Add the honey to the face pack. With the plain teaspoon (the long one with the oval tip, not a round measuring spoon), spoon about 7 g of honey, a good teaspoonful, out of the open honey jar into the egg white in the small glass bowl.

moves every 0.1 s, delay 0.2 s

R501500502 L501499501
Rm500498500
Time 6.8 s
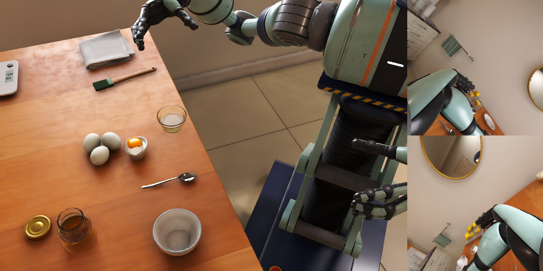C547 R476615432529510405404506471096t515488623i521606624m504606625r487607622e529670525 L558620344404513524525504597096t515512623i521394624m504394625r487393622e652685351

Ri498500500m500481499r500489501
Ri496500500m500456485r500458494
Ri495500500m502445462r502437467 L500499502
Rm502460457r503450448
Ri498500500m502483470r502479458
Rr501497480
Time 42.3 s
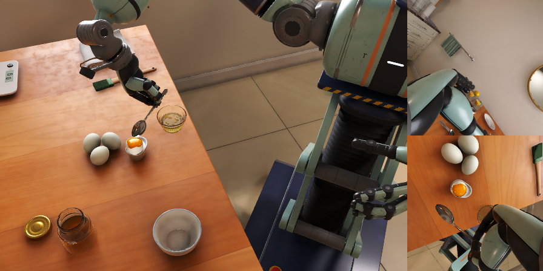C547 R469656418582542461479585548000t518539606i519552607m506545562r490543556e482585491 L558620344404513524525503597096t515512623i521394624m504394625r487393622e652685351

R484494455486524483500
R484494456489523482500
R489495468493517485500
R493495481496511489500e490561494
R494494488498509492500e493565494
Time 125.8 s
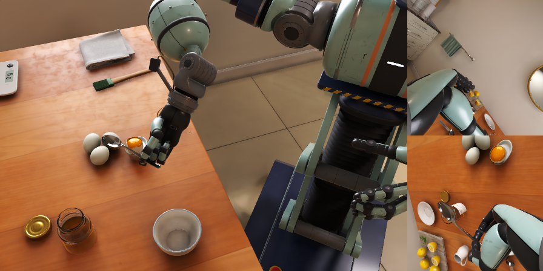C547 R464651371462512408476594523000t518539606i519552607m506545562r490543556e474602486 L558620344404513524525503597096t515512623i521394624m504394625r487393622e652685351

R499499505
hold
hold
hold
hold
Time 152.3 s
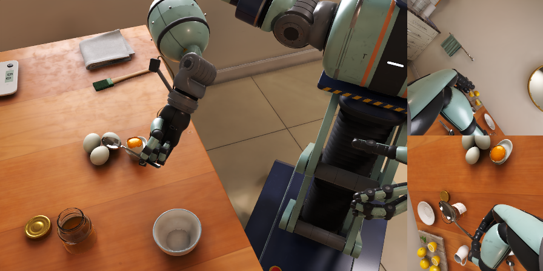C547 R464651371462512408476594523000t518539606i519552607m506545562r490543556e473602485 L558620344404513524525503597096t515512623i521394624m504394625r487393622e652685351

hold
Ri501493495
hold
hold
hold
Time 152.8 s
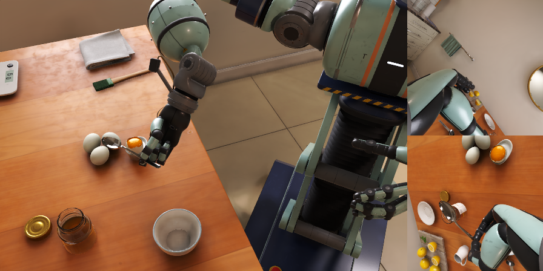C547 R464651371462512408476594523000t518539606i519552607m506545562r490543556e473602485 L558620344404513524525503597096t515512623i521394624m504394625r487393622e652685351

hold
hold
hold
hold
hold
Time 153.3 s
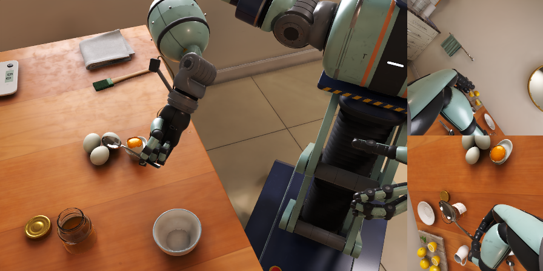C547 R464651371462512408476594523000t518539606i519552607m506545562r490543556e473602485 L558620344404513524525503597096t515512623i521394624m504394625r487393622e652685351

hold
hold
hold
hold
hold
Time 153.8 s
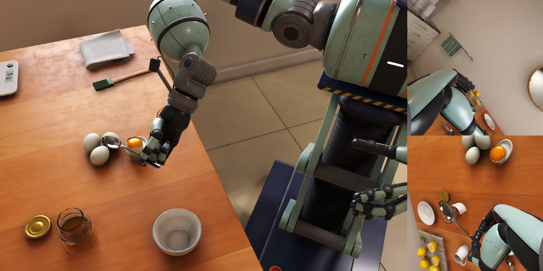C547 R464651371462512408476594523000t518539606i519552607m506545562r490543556e473602485 L558620344404513524525503597096t515512623i521394624m504394625r487393622e652685351

hold
hold
hold
hold
hold
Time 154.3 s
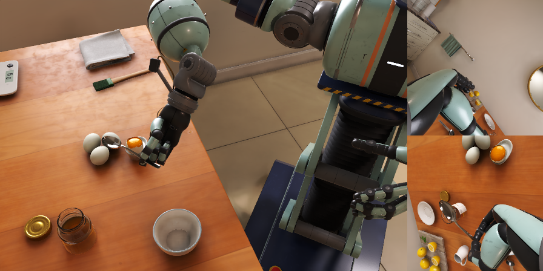C547 R464651371462512408476594523000t518539606i519552607m506545562r490543556e473602485 L558620344404513524525503597096t515512623i521394624m504394625r487393622e652685351

hold
hold
hold
hold
hold
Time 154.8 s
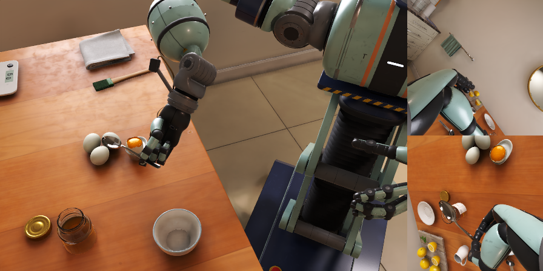C547 R464651371462512408476594523000t518539606i519552607m506545562r490543556e473602485 L558620344404513524525503597096t515512623i521394624m504394625r487393622e652685351

hold
hold
hold
hold
hold
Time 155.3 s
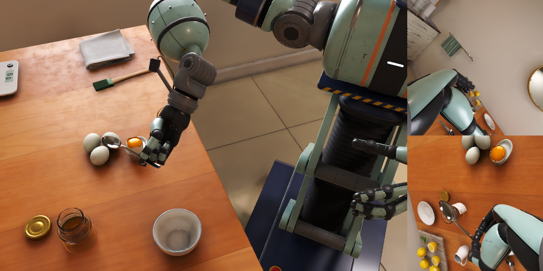C547 R464651371462512408476594523000t518539606i519552607m506545562r490543556e473602485 L558620344404513524525503597096t515512623i521394624m504394625r487393622e652685351

hold
hold
hold
hold
hold
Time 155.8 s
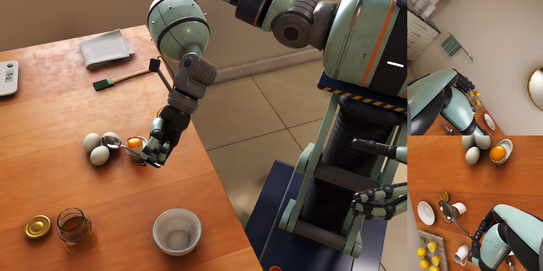C547 R464651371462512408476594523000t518539606i519552607m506545562r490543556e473602485 L558620344404513524525503597096t515512623i521394624m504394625r487393622e652685351

hold
hold
hold
hold
hold
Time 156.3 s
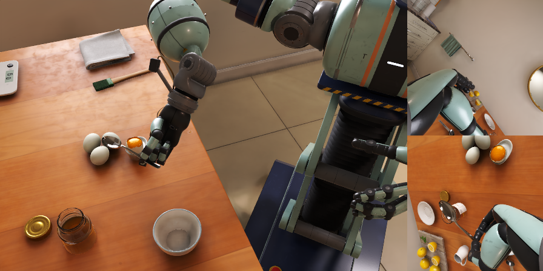C547 R464651371462512408476594523000t518539606i519552607m506545562r490543556e473602485 L558620344404513524525503597096t515512623i521394624m504394625r487393622e652685351

hold
hold
hold
hold
hold
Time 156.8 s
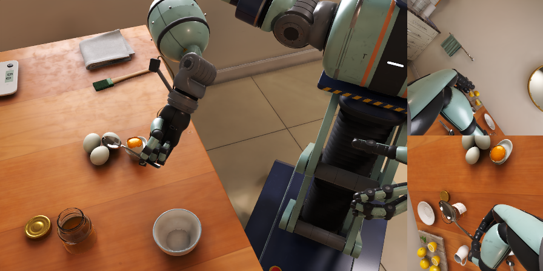C547 R464651371462512408476594523000t518539606i519552607m506545562r490543556e473602485 L558620344404513524525503597096t515512623i521394624m504394625r487393622e652685351

hold
hold
hold
hold
hold
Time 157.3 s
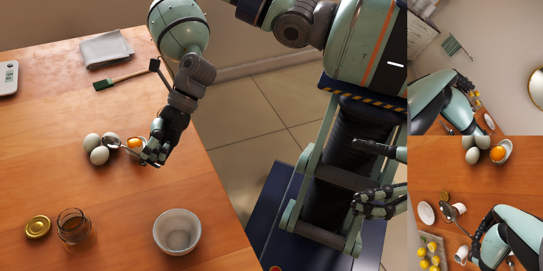C547 R464651371462512408476594523000t518539606i519552607m506545562r490543556e473602485 L558620344404513524525503597096t515512623i521394624m504394625r487393622e652685351

R497500502
R493502498e496494484
R488506489e494490476
R483510481499499499500
R479515474
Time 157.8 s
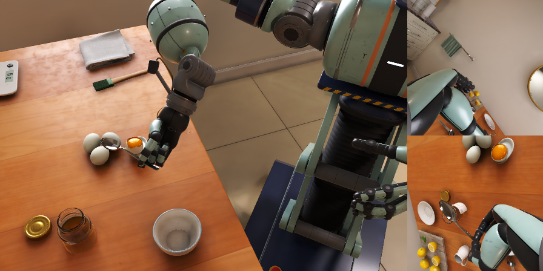C547 R463652369462512408476594523000t518539606i519552607m506545562r490543556e473602484 L558620344404513524525503597096t515512623i521394624m504394625r487393622e652685351

R475517468499499499500
R474518465499499498500
R474518465499500497500e499490442
R476514469498500495500e499499451
R481508475495499491500e501499461
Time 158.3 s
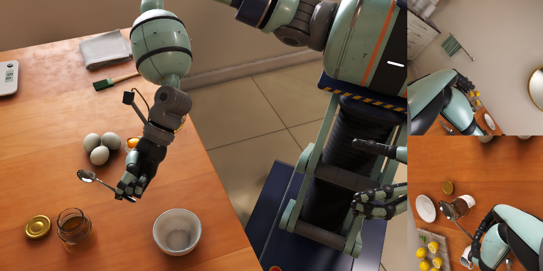C547 R451660353463512408477595521000t518539606i519552607m506545562r490543556e471595466 L558620344404513524525503597096t515512623i521394624m504394625r487393622e652685351

R490497486491499483500e502496479
R498489495488500476500
R501486501488500477500e510475483
R502488502491499481500
R499488502492500484500
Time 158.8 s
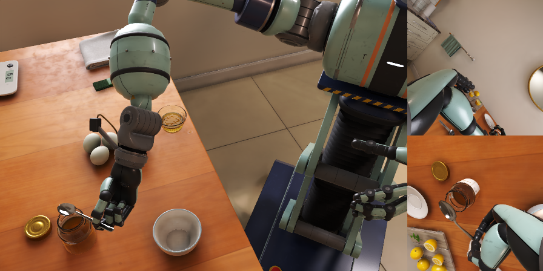C547 R444663342466510406502600510000t518539606i519552607m506545562r490543556e471594457 L558620344404513524525503597096t515512623i521394624m504394625r487393622e652685351

R495484502490501484500e527463452
R495483505489501478500e514485471
R493481508487500472500e499505491
R490480509485499470500e489518502
R488483509486500472500e486523502
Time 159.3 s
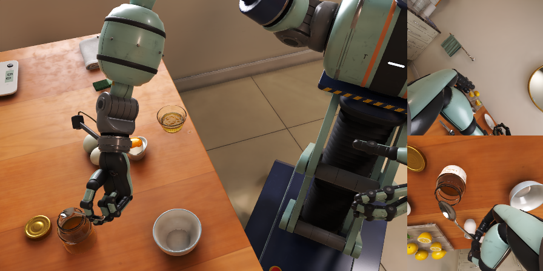C547 R442655342468503405536593491000t518539606i519552607m506545562r490543556e481575445 L558620344404513524525503597096t515512623i521394624m504394625r487393622e652685351

R488486508488500476500e488522497
R490489507490500481500e490520494
R493493506493500487500e492517491
R497495504495500493500e495512489
R499497503e497509488
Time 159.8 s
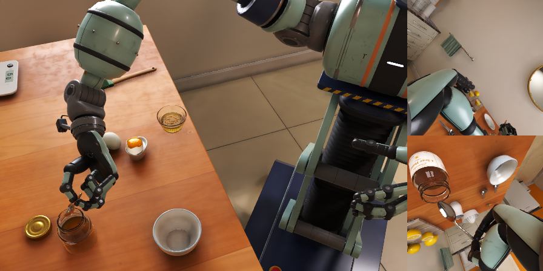C547 R436647345468497405573562473000t518539606i519552607m506545562r490543556e476582451 L558620344404513524525503597096t515512623i521394624m504394625r487393622e652685351

hold
hold
hold
hold
hold
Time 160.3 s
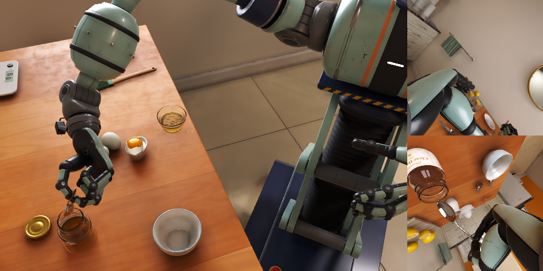C547 R435646346468495405577556471000t518539606i519552607m506545562r490543556e475584452 L558620344404513524525503597096t515512623i521394624m504394625r487393622e652685351

hold
hold
hold
hold
hold
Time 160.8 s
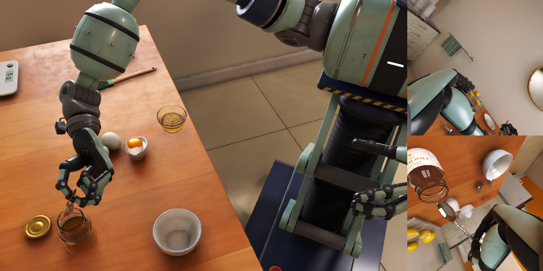C547 R435646346468495405577556471000t518539606i519552607m506545562r490543556e475584452 L558620344404513524525503597096t515512623i521394624m504394625r487393622e652685351

hold
hold
hold
hold
hold
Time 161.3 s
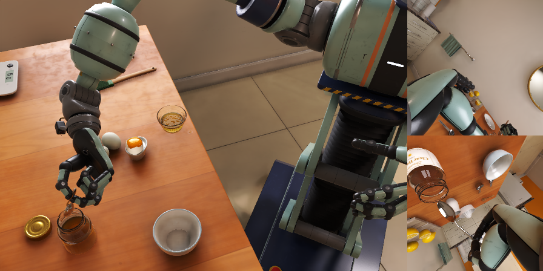C547 R435646346468495405577557471000t518539606i519552607m506545562r490543556e475584452 L558620344404513524525503597096t515512623i521394624m504394625r487393622e652685351

hold
hold
R500500502500500499500
R499503503499501498500
R497508505498501496500
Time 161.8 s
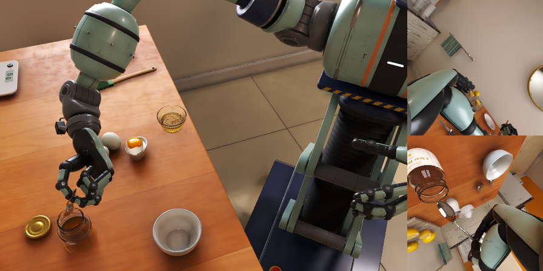C547 R435646346468495405577557471000t518539606i519552607m506545562r490543556e475584452 L558620344404513524525503597096t515512623i521394624m504394625r487393622e652685351

R495513506497501494500
R494518506496500492500
R494521506495500492500
R495522506495500493500
R496521505496501494500
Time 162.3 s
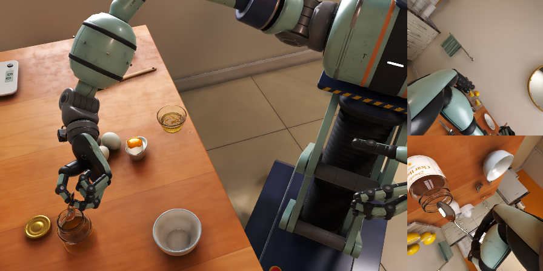C547 R433652347467494406582548468000t518539606i519552607m506545562r490543556e473590452 L558620344404513524525503597096t515512623i521394624m504394625r487393622e652685351

R497520505498501496500
R497519504499500497500
R498518504499500498500
R499517503499500498500
R500512503500500501500
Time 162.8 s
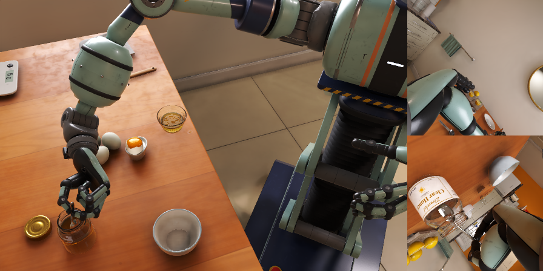C547 R430664348466492406586538466000t518539606i519552607m506545562r490543556e469602450 L558620344404513524525503597096t515512623i521394624m504394625r487393622e652685351

R501506502502500505500e502504481
R502500501504501508500e503496484
R503498500505500509500
R503499500505500509500
R503499500505500509500
